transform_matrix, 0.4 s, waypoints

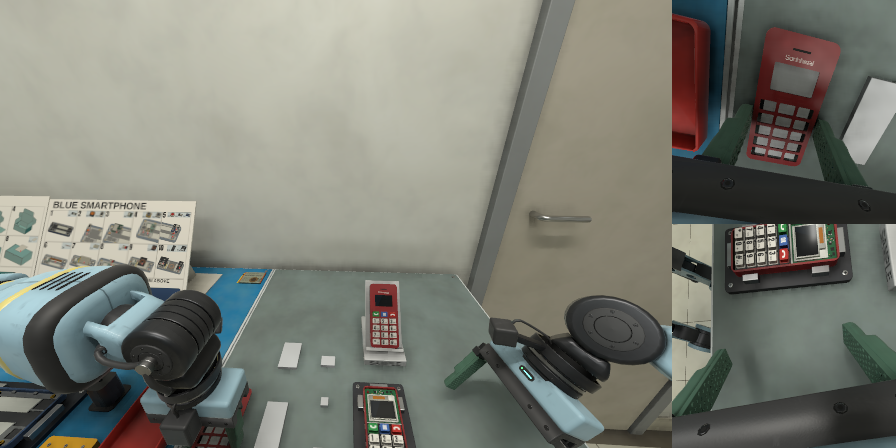R 483 -81 54, -26 50 -83, 89 46 0, 109. L 342 275 18, 0 0 -100, 33 -95 0, 60. Base. Head 22 22. Camera 232 35 437, 86 35 -38, 37 -93 0
right matrix: -0.378 0.890 -0.255 0.483 0.737 0.456 0.499 -0.081 0.560 0.001 -0.828 0.054; gripper: 0.109
left matrix: 0.945 0.326 -0.004 0.342 0.326 -0.945 0.003 0.275 -0.003 -0.004 -1.000 0.018; gripper: 0.060
base: 0.000 0.000 0.000
head: 0.383 0.385

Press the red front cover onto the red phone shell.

left matrix: 0.946 0.325 -0.003 0.342 0.325 -0.946 0.003 0.275 -0.002 -0.004 -1.000 0.021; gripper: 0.054
